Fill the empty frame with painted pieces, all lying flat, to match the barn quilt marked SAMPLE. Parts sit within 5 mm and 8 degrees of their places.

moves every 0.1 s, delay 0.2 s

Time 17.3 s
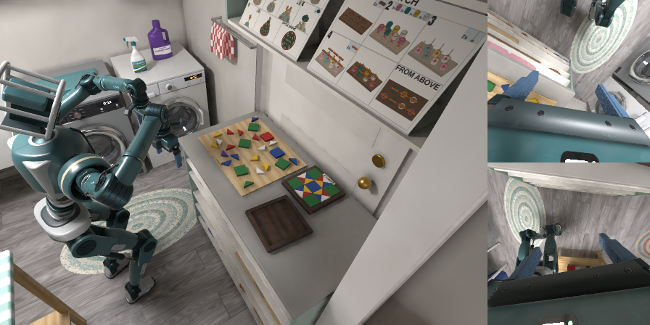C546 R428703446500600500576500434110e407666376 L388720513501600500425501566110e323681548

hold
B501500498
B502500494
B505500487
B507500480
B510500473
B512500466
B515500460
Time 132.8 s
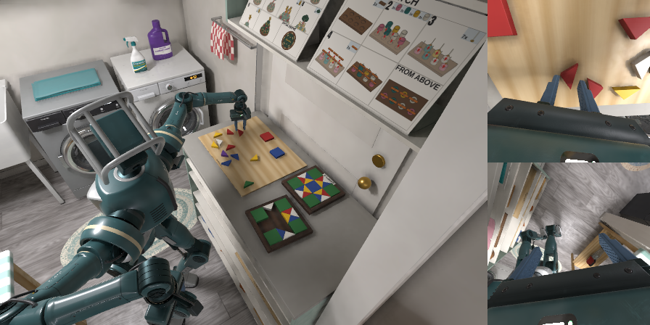C546 R455703307500600499481500402110e383666289 L496770573500600500403500478036e427705544

L500507500
L500506500
L500504500
hold
hold
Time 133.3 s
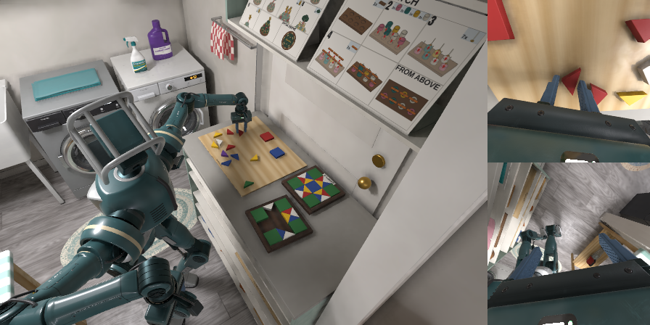C546 R455703307500600499481500402110e383666289 L497774572500600500402500478036e429705544

L500500500500500500491
hold
hold
hold
hold
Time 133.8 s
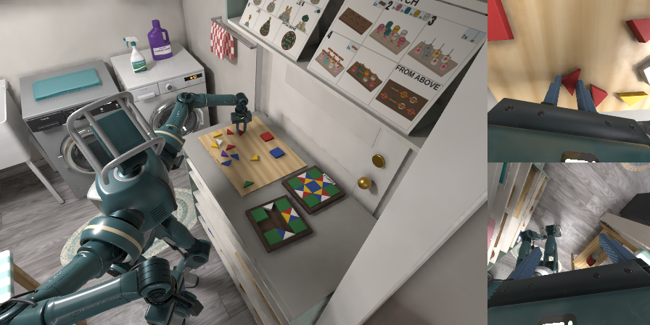C546 R455703307500600499481500402110e383666289 L497774572500600500402500478029e429705544

hold
hold
hold
L500500501
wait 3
L499492500
L500484498
L502481490
L505484480500499500500
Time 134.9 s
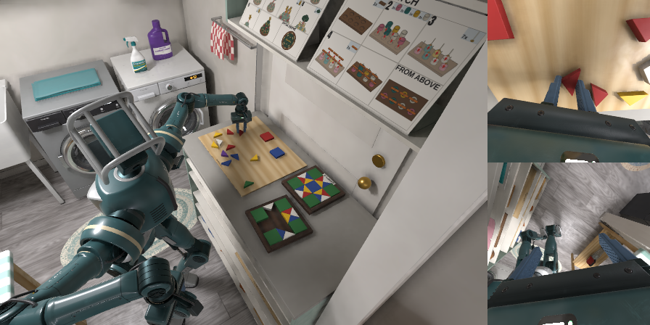C546 R455703307500600499481499402110e383666289 L497773572500600500402500478029e429705544

L508487467500498500500
L510490457500498500500
L511494451500498500500
L511498448499497500500
L512500447
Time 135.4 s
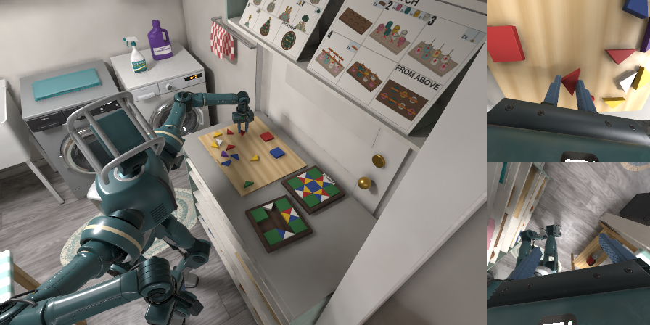C546 R455703307500600499481499402110e383666290 L500765559500600500403500476029e427704544

L512500447500498500500
L512500447500498500500
L512500447500498501500
L512500447499498500500
L512500447499498500500
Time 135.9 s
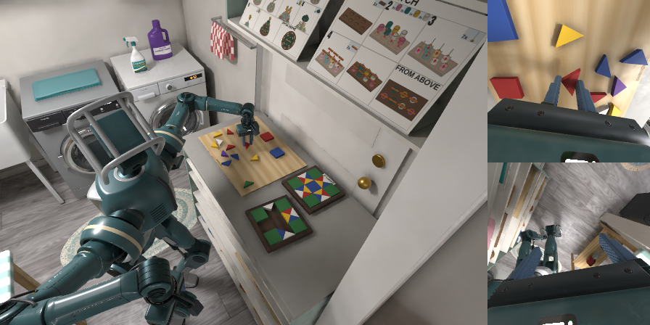C546 R455703307500600499481499402110e383666290 L506765532500600500404501472029e432705543

L512500448500498500500
L512500448500498500500
L512500448500498500500e534503488
L512500447500498500500e535501486
L512500447500498500500e537501482
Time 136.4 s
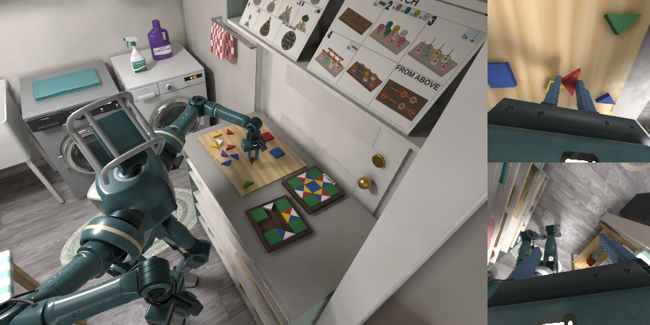C546 R455703307500600499481499402110e383666290 L512765504500600500405500468029e446708540

L512500447500497500500
L512500447
L512500448499498500500
L512500448499498500500
L512500447500498499500
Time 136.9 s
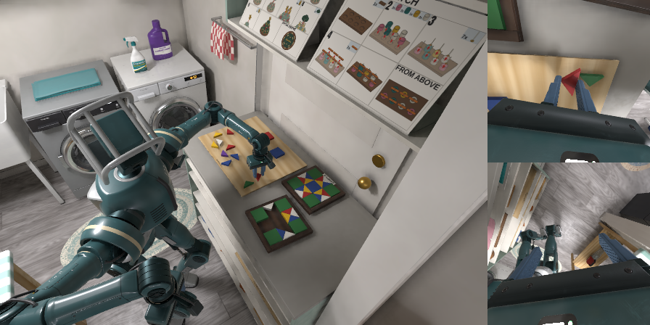C546 R455703307500600499481499402110e383666290 L519765475500600500407500464029e466709529

L512501447500498499500
L512501448500498499500
L511502453500498500500
L509504459500498500500
L507504470
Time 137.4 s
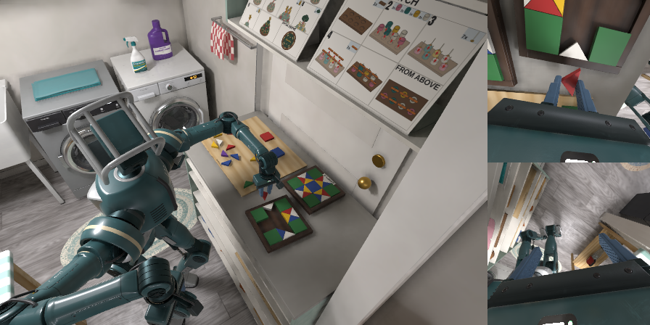C546 R455703307500600499481499402110e383666290 L525765448500600500408500461029e484711511

L504503481499499499500
L502502491
L501501497500499500500
hold
L500500500500500500500
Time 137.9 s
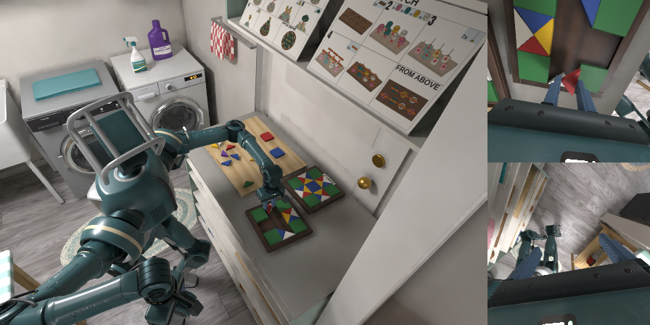C546 R455703307500600499481499402110e383666290 L528767434500600500409500458029e490713499

L500500500
L500503498
L501506496499500499500
L501507497
L500506499
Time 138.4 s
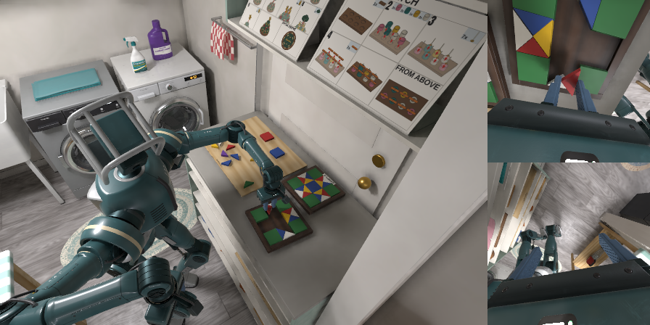C546 R455703307500600499481500402110e383666290 L528767433500600500409500458029e490713498

L500506500
L500506500
L500506500e500499500
L500506501
L498504502
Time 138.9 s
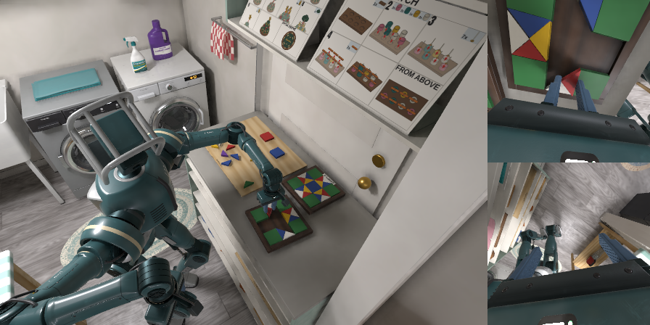C546 R455703307500600499481500402110e383666290 L528771432501600499409500458029e490714498

L497502503
hold
hold
hold
L499500500500500500504
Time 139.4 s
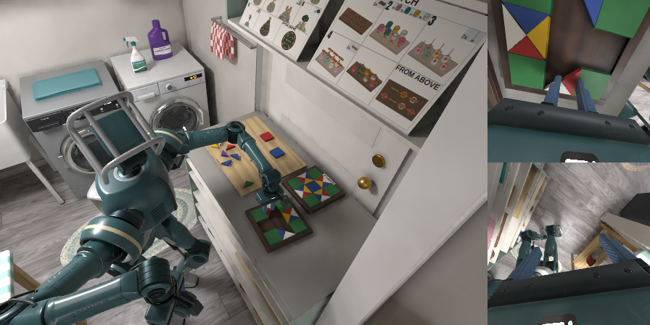C546 R455703307500600499481500402110e383666289 L527772433501600499409500458029e490714499

hold
L500500500
hold
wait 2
L500495500
L499490501
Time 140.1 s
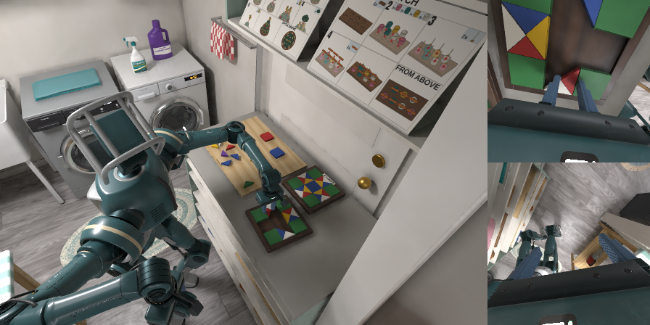C546 R455703307500600499481500402110e383666289 L527772433501600499409500458033e490714499

L495488509
L491489519
L485491531
L480493540500501501503
L476496546
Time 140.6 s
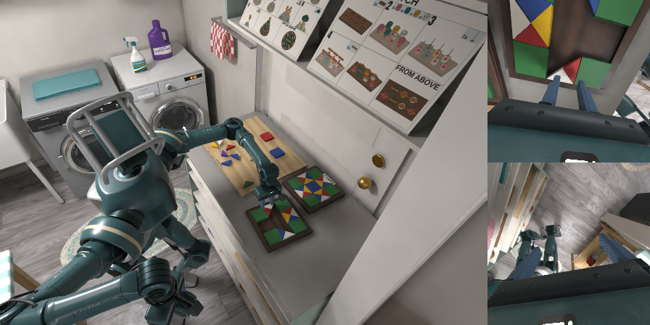C546 R455703307500600500481500402110e383666289 L525767438501600499409501458033e488712503

L475498548
L475500549
L475500549501501501500
L475500549
L475500549
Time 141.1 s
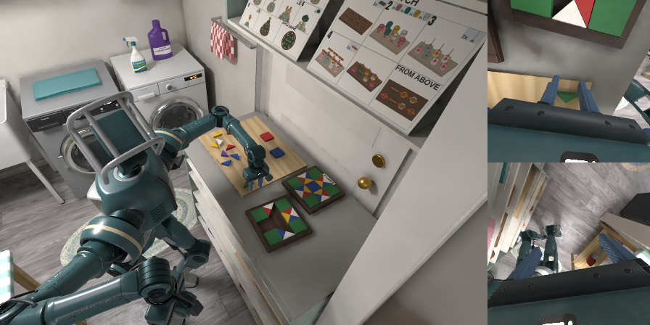C546 R455703307500600500481500402110e383666289 L512766463501600499409500459036e472711524

L475500549500501500500
L475500548
L475500548
L475500549500500501500
L475500549500501501500
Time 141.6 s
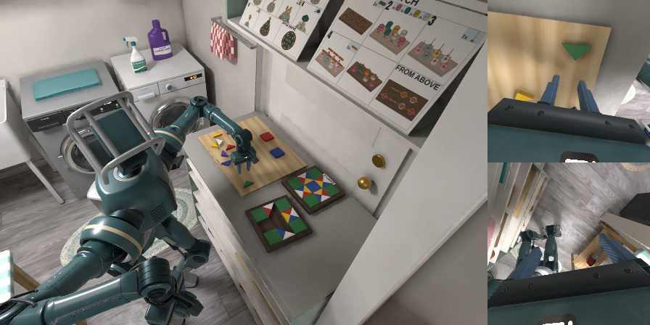C546 R455703307500600500481500402110e383666289 L499766489501600500408501460036e446707540

L476500549e451494506
L476500548e453495502
L475500549e454495499
L474500549500501500500e458495496
L475500549e463496494
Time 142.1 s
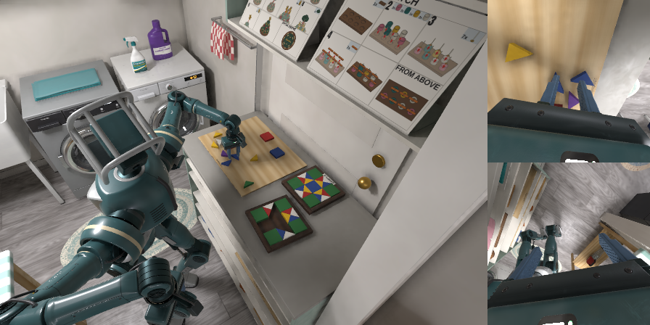C546 R455703307500600500481500402110e383666289 L486766515501600500408500461036e419703544

L476502548e468495493
L476504548e473496493
L478506544501501501500e480498495
L481509538e485499496
L486510527500501500500
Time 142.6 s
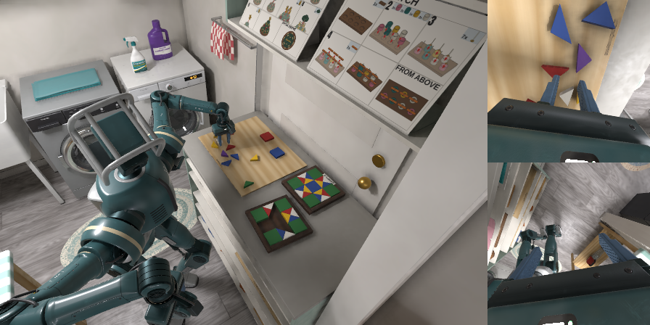C546 R455703307500600499481500402110e383666290 L473767541501600500407500462036e400701541

L490507518
L496503509
hold
L500500500
hold
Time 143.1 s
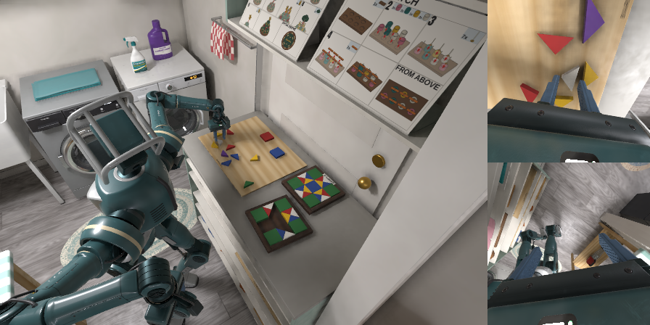C546 R455703307500600500481500402110e383666289 L468770551500600500407500463036e395701540

L500500500
L500504500
L501507500
L501509500
L500509500
L499506500
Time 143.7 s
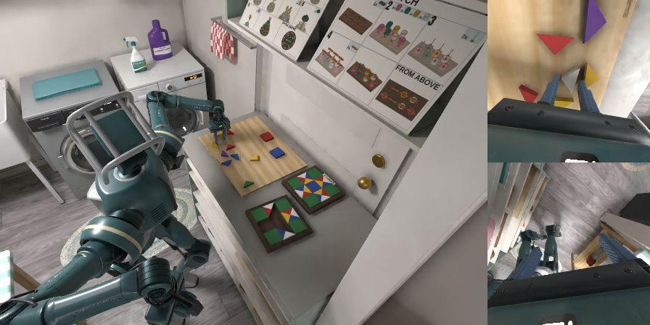C546 R455703307500600499481500402110e383666289 L468772551500600500407500463036e395701540

hold
hold
L500500500501500500491
hold
L500500500500500500500
hold
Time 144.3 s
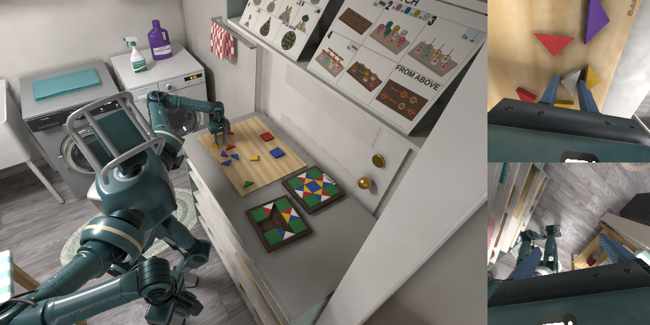C546 R455703307500600499481500402110e383666289 L468774551500600500407500463031e396701540

hold
hold
L501492500
L501484499
L504481491
L508483480e503502501
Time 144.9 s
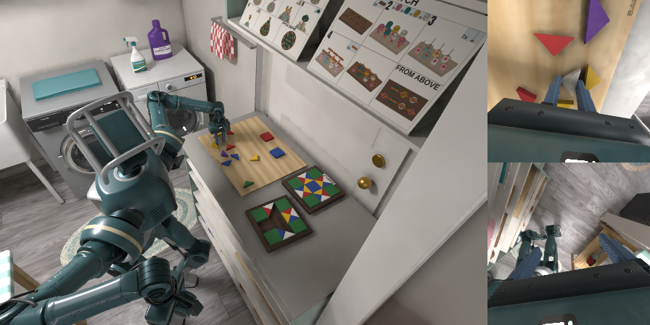C546 R455703307500600499481499402110e383666289 L468773551500600500407500463029e396700540

L513486466500499500500e509504503
L517489457
L519494451
L519499449
L520500448e533506506
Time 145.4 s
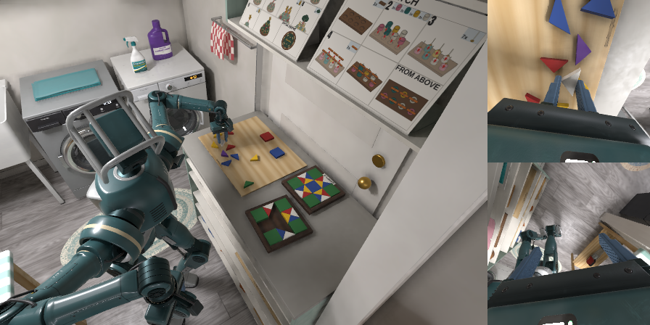C546 R455703307500600499481499402110e383665289 L473765539500600500407501462029e398700541

L520500448500499500500
L520500447
L521499447
L521500447
L520500448500499500500
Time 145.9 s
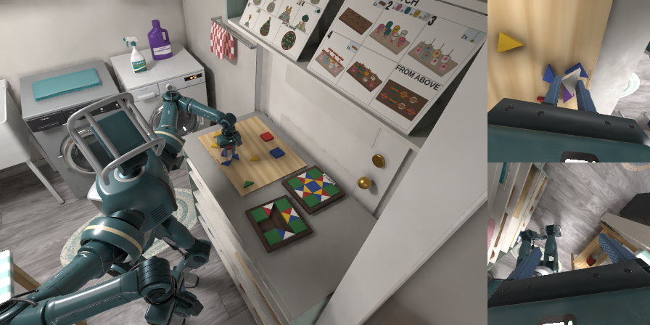C546 R455703307500600499481499402110e383666290 L483764511500600501408500462029e416703544

L520500448
L520500448e557508486
L521500448499499500500e556506480
L521500448e555504475
L520501448e553508469
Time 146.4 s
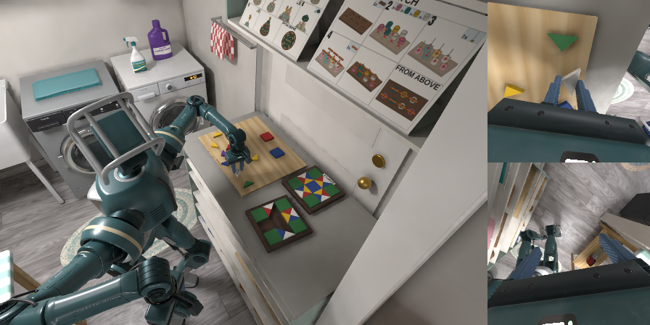C546 R455703307500600499481499402110e383666290 L494764483500600501408500461029e445708540

L520500447500499499500e550506466
L520500447
L521500448
L520500448
L520500448500499500500
